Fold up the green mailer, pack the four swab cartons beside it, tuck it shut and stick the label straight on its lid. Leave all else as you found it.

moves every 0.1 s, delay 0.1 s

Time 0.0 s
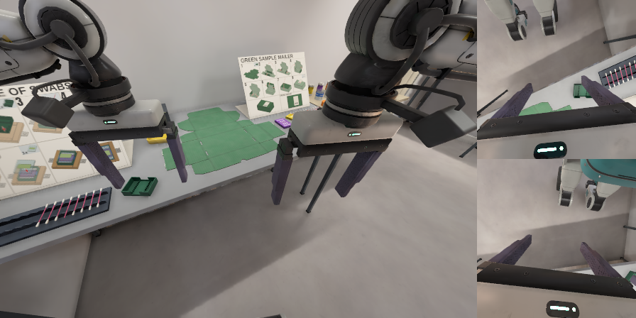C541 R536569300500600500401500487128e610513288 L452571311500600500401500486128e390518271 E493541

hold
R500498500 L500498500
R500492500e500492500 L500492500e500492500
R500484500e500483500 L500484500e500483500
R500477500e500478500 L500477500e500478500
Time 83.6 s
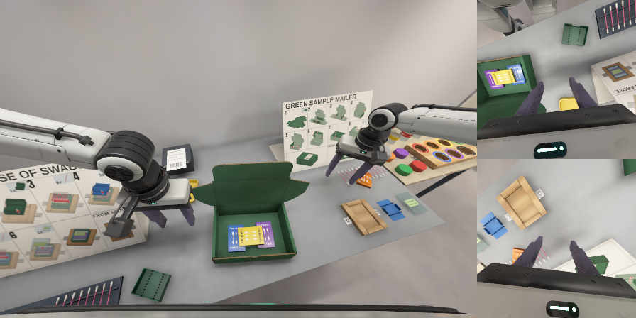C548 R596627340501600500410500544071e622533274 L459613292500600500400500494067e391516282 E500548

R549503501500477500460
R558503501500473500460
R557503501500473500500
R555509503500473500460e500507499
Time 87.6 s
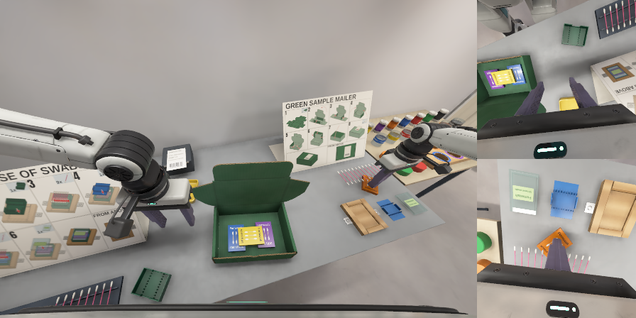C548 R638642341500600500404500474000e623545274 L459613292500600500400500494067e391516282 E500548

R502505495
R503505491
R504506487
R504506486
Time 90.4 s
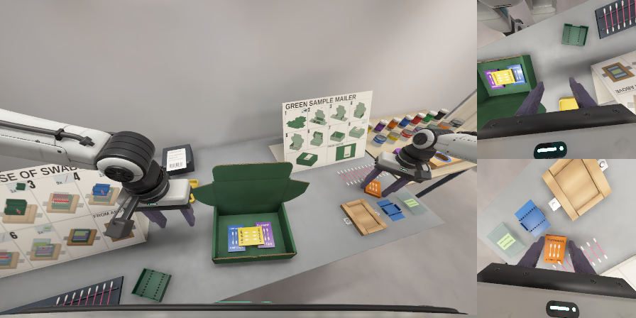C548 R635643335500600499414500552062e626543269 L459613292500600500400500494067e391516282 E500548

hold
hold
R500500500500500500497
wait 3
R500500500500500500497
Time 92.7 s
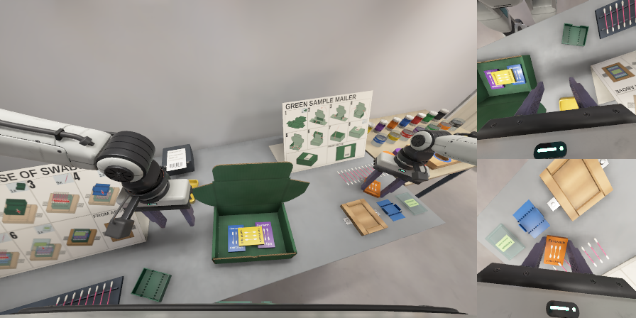C548 R636643335500600499418501558053e626542269 L459613292500600500400500494067e390516282 E500548

R500499499500524500500
R500500499500525500500
R500500500500524500500
R501500499500522500500
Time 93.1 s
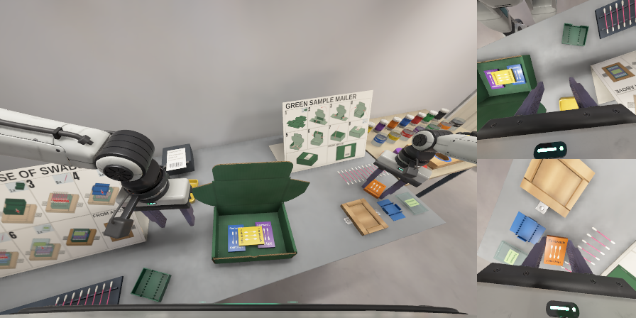C548 R636643335500600499443501582053e626542269 L459613292500600500400500494067e390516282 E500548

R501499499500519500500
R500497499500512500500
R500491499500505500500
R500469498e507484490
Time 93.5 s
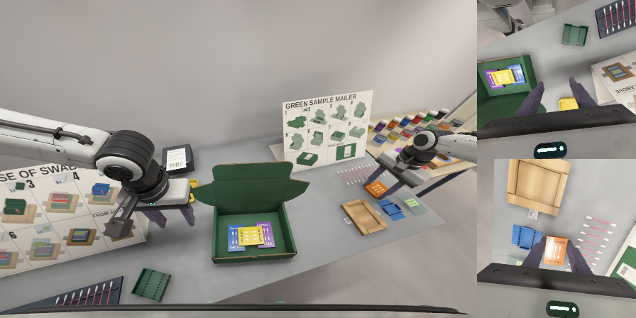C548 R636642335500600499464501593053e627541268 L459613292500600500400500494067e390516282 E500548

R497448496e510477481
R484446488500499500500e513478473
R469457479500496500500e513484472
R456473473499488500500e511492473
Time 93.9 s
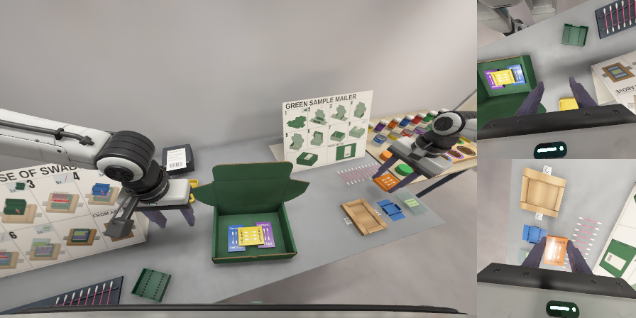C548 R629620330500600500462500593053e632532257 L459613292500600500400500494067e391516282 E500548

R448486469499480501500e509500476
R445493467499477501500e506503483
R444493467499476500500e504499487
R444493467499476500500
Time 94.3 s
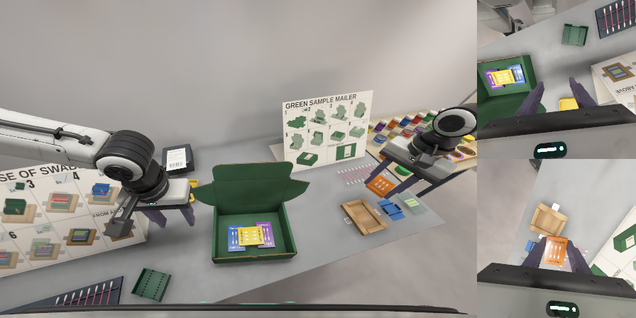C548 R606615316501600500435500576053e635532249 L459613292500600500400500494067e390516282 E500548

R444494467499476501500
R444494467499476501500
R444494467499475501500
R443494467499475501500
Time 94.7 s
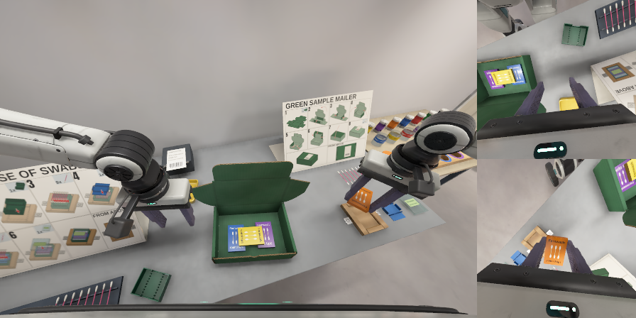C548 R585613304501600501415500553053e635531250 L459613292500600500400500494067e390516282 E500548

R443494468499476501500e487486529
R442494469499476501500
R441495472499476501500
R439497479499476501500
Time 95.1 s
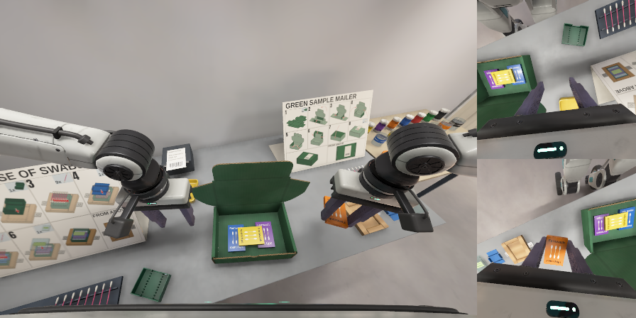C548 R561609291501600501402501519053e627524266 L459613292500600500400500494067e391516282 E500548

R436499487498477501500
R434501493498485501500e440489558
R434503497e435493550
R435509499e434500541
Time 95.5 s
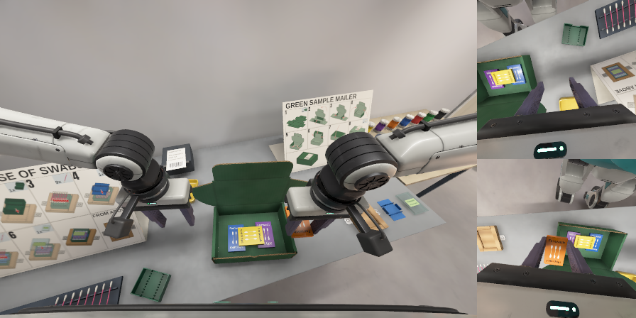C548 R534609286501600500400501493053e601520291 L459613292500600500400500494067e391516282 E500548

R440518499500500502500
R457536498
R476551499
R490549499
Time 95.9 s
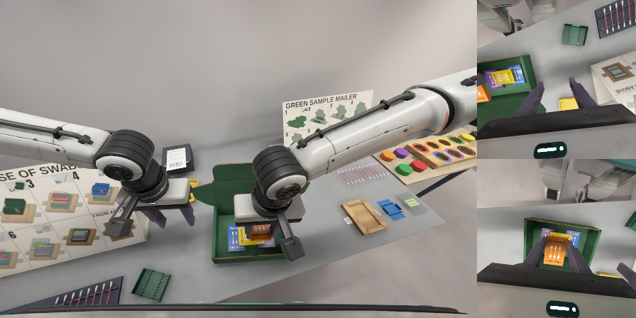C548 R512624286501600500400501494053e580528302 L459613292500600500400500494067e391516282 E500548

R496538499
R499524499e497512502
R499513499500500501514
R500506500
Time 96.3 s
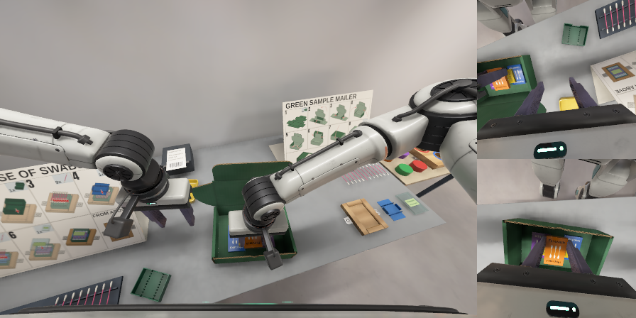C548 R512635285500600500400500493053e577535303 L459613292500600500400500494067e391516282 E500548

hold
R500500500
hold
hold
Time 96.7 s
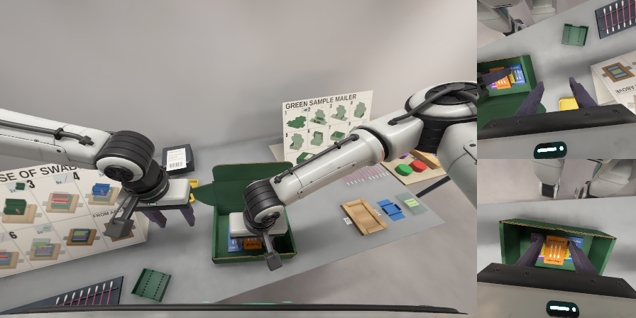C548 R511636285499600499400499494067e577536303 L459613292500600500400500494067e391516282 E500548

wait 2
R500487500 L501494501500509500500
R500473500 L502487501500518500500
R501468500 L502485501500522500500
R502468501500498500500 L502485502500522500500
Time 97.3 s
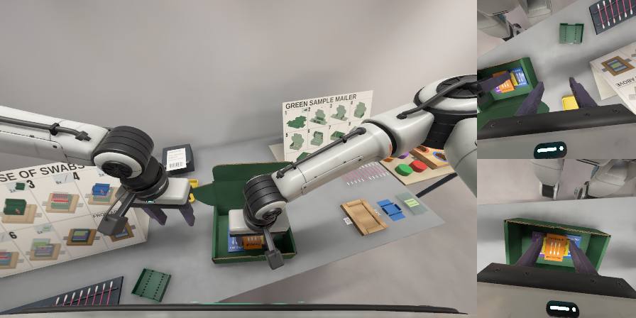C548 R511628285499600500400499493067e579530302 L459610292500600500401500511067e390515281 E500548

R504469502500492500500 L503485502500522500500
R507470502500484499500 L503485501500522500500
R512472503500477499500 L503485501500521500500
R515473505500473500473 L502485502500521500473e501492497
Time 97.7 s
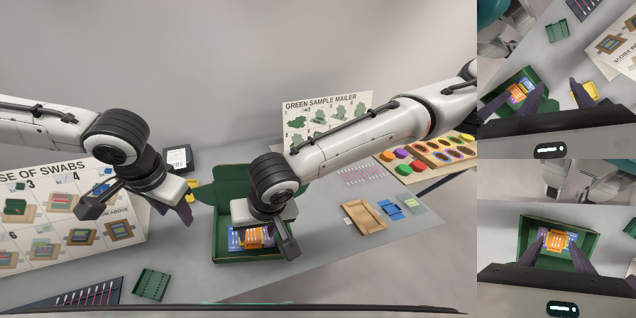C548 R514615286500600500403500476067e585522299 L461603293500600500410500544067e390513280 E500548

R518475506500472500500 L502485502500521500500
R519476506500471500500e524487486 L502486501500522500500
R520477506500471500500 L502486502500522500500
R521477506500471499500 L503485502500521500500
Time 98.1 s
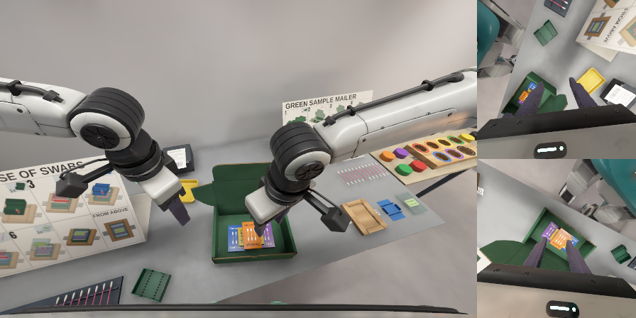C548 R522604289499600500421499438040e597517293 L461596294501600500429500570050e390510279 E500548

R522478507500471499500 L503485501500521501500
R521478507500471500500 L503486501500522501500
R521478507500471500500 L503485502500522500500
R521477506500471499500 L502485502500521500500e501495498
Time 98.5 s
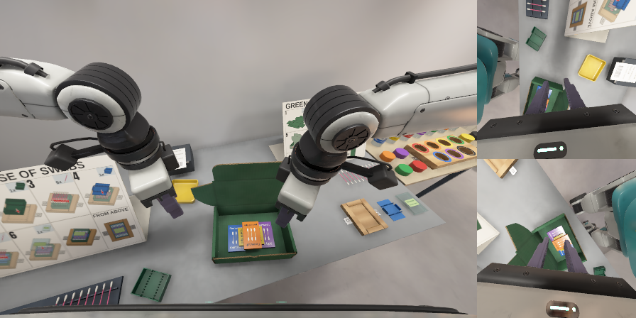C548 R532592292499600500460499408040e607516285 L463589295500600500459500591040e390509279 E500548

R521477506500471499500 L502486501500521500500e501494498
R520478506500472500500 L502486501500521500500
R517483506500477500500 L502488501500517500500
R512488504500484499500 L502492501500512500500
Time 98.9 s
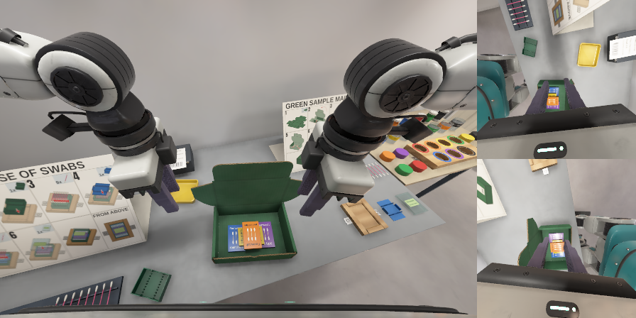C548 R541583295499600499499499400040e615517279 L464583295500600500488500599040e391508278 E500548

R506494502500492499500 L500496501500506500500
L500499500500502500500
hold
R500500500500500500500
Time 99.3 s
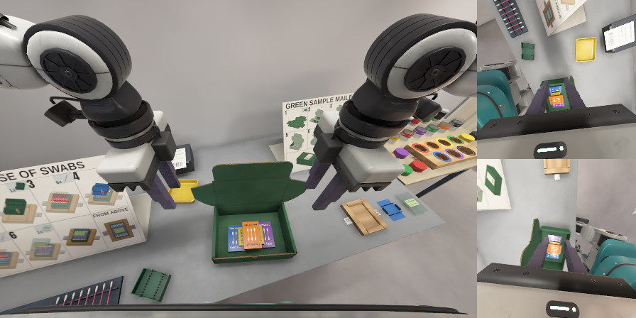C548 R542582295500600499507499400040e616517278 L464582295500600500494500600040e391508278 E500548

hold
B499500500
B492500500
L500500500 B480500500
B466500500
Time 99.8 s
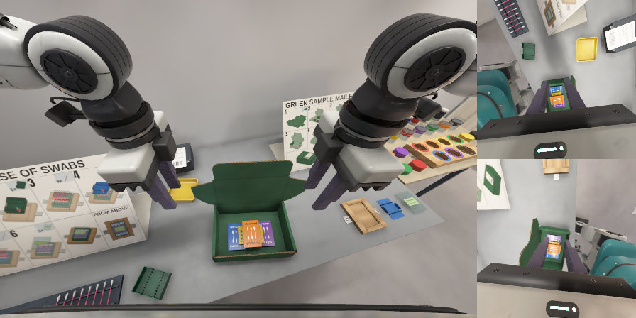C548 R542582295500600499506499400040e616516277 L464582295500600500494500600040e391508277 E500548

B454500500
B445500500
B441500500
B440500500
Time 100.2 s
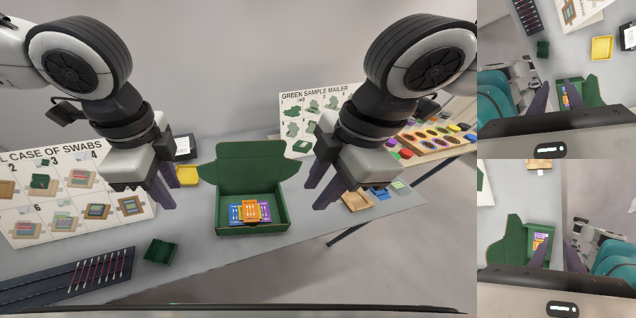C548 R542582295500600499507499400040e616517278 L464582295500600500494500600040e391508278 E500548

B443500500
B450500500
B460500500
B472500500
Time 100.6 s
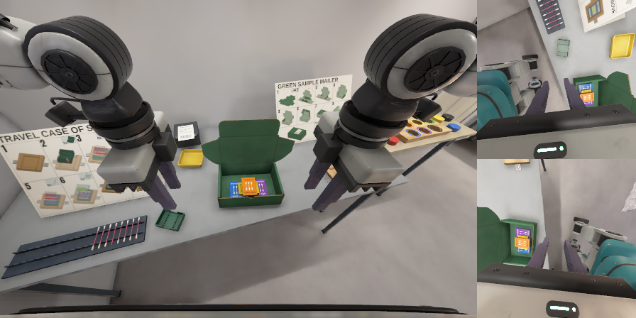C547 R542582295500600500507500400040e616517279 L464582295500600500494500600040e391508279 E500548

B486500500
hold
hold
hold
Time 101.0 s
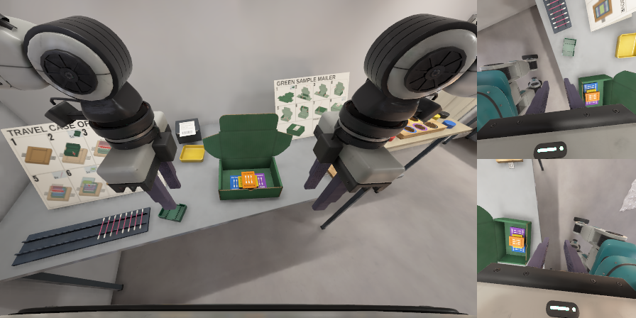C548 R542582295500600499506499400040e616517278 L464582295500600500494500600040e391508278 E500548

hold
hold
hold
hold
R500502500 L500502500
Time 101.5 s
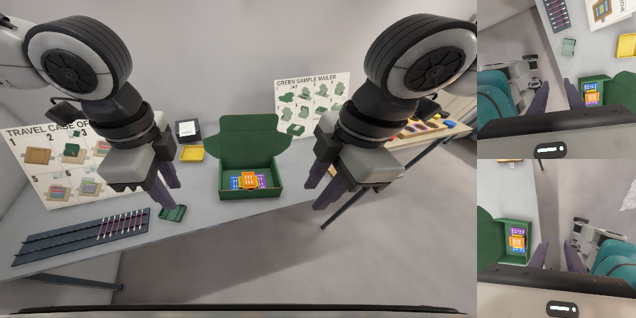C548 R542582295500600499506499400040e616517278 L464582295500600500494500600040e391508278 E500548

R500509500e500509500 L500509500e500509500
R500517500e500518500 L500517500e500518500
R500523500e500523500 L500523500e500523500
R500526500e500524500 L500526500e500524501
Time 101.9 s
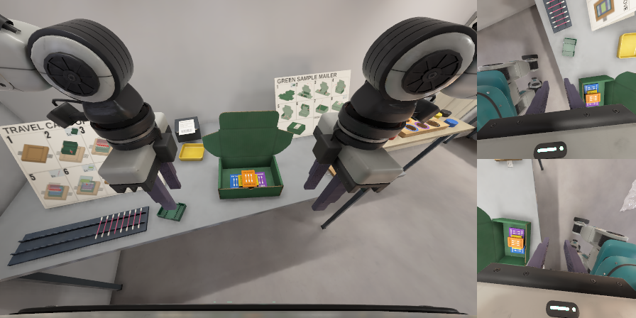C548 R542582295500600499507499400040e616518278 L464582295500600500494500600040e391509278 E500548

R500526500e500523500 L500526500e500523501
R500522500e500522500 L500522500e500521500
R500520500e500521500 L500519500e500520500
R500516500e500518499 L500516500e500519499
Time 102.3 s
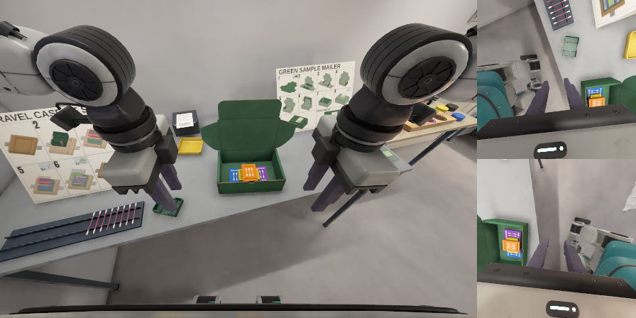C548 R542583295500600499507499400040e616517278 L464583295500600500494500600040e391508279 E500548

R500508500e500512499 L500509500e500512498
hold
R500500500
hold
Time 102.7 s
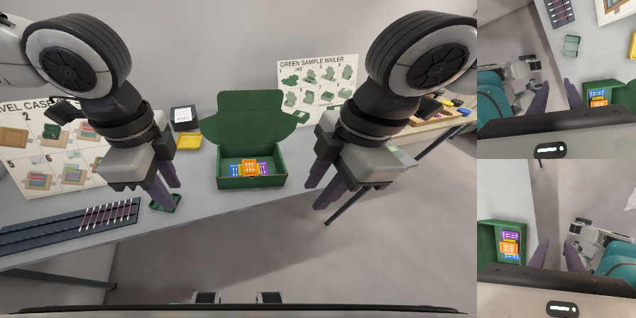C548 R542581295499600499506499400040e616516278 L464582295500600500494500600040e391507278 E500548

hold
R502492525 L504492523
R504484550 L508484546
R506482560e486495512 L509482556
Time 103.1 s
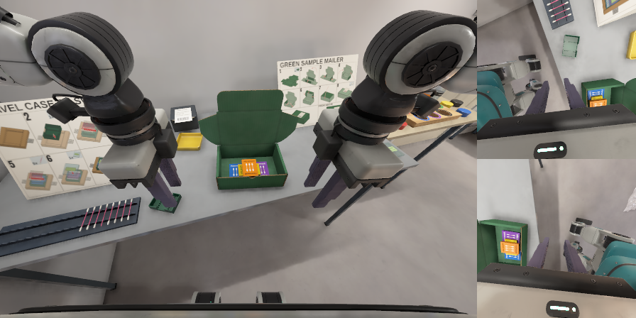C548 R543578306499600499506499400040e614517280 L466578305500600500494500600040e394507281 E500548

R506482559e483493513 L508482556
R505481559e479495516 L509480555
R505482560e475496518 L509481555
R505482560502500499500e471494518 L509482556
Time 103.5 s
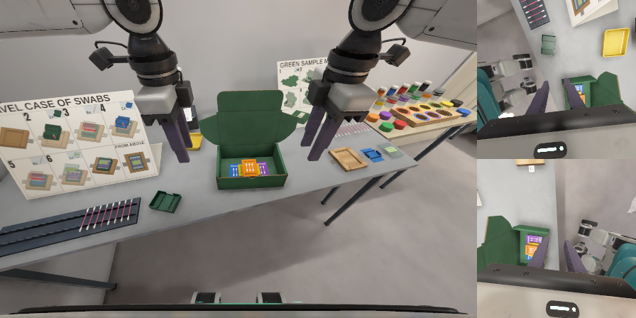C548 R545571328499600498506498400040e604514287 L469571326500600499494501600040e406506289 E500548

R504483559e466494519 L509483555
R500487556e462496519 L509488553
R496494554e456499519 L510494550
R493499547 L509499544
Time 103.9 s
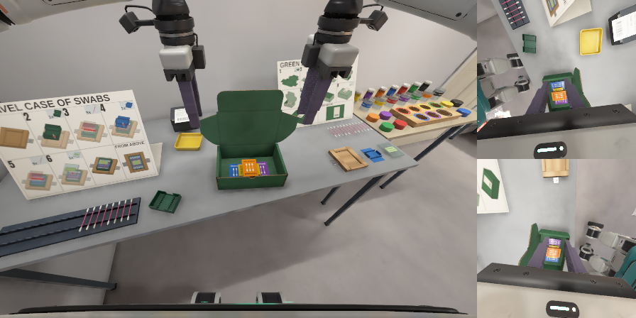C548 R546565353500600499506499400040e587513296 L473565349500600499494501600040e425508296 E500548

R491503537 L508502535
R493503523 L505503522
R497501510 L502502510
hold
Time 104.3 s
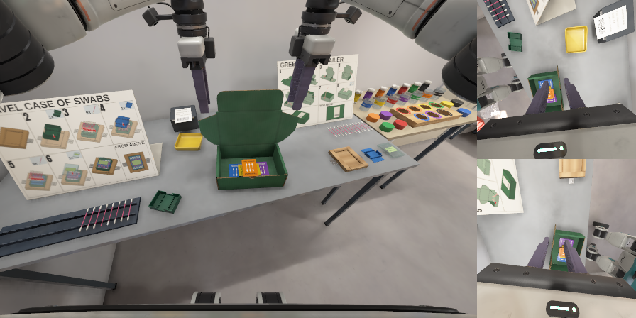C548 R543565366500600499507499400040e573514300 L475565362500600499494501600040e437511299 E500548

R500500501
hold
hold
hold
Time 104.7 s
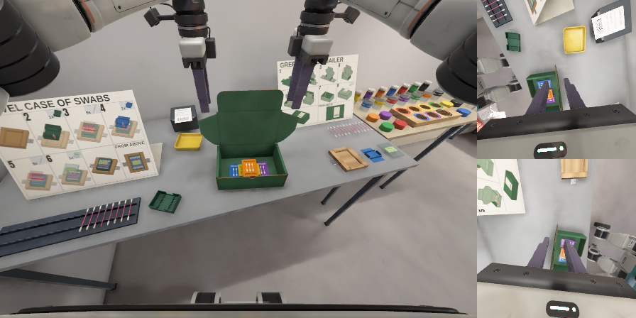C548 R543565366500600500506500400040e574514300 L475565362500600500494500600040e436511299 E500548

R500514501 L500514502
R500528502500501500500 L501528503
R500533502 L501533502e494510503
R500529500 L501528501
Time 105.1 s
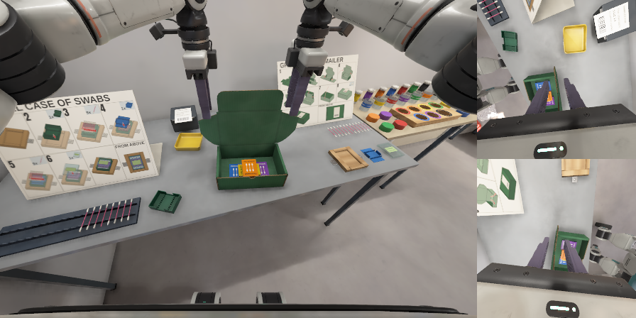C548 R543575367500600500506500400040e576519300 L476575363500600500494500600040e435515300 E500548

R500519499 L500518499
R500509500500500501460 L499509500501500500460
R499503500 L499503500
L500501500500500500500
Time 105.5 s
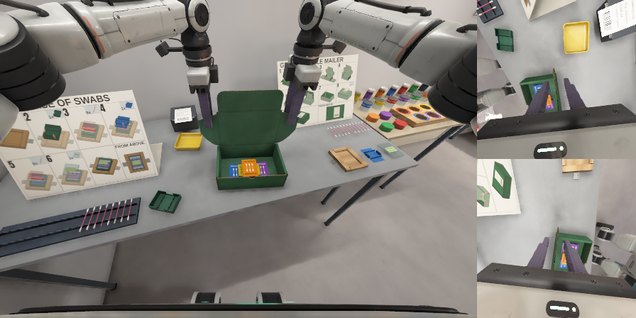C548 R543580367500600500506500400040e578522301 L475580363500600501494499600040e433517301 E500548

hold
hold
hold
R500500500500502500500 L500500499500498500500
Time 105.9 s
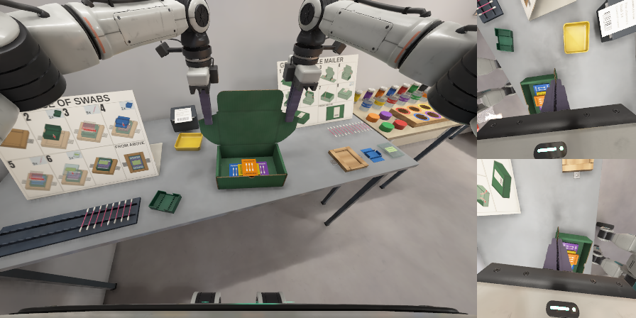C548 R543580367500600500506500400002e578522301 L476580363500600500494500600002e433517301 E500548

R500500497500512500500e503496499 L501500497500489500500
R500500494500522500500 L502500494500478500500
R499500493500528500500 L503500493500471500500
R498500492500531500500 L503500492500469500500
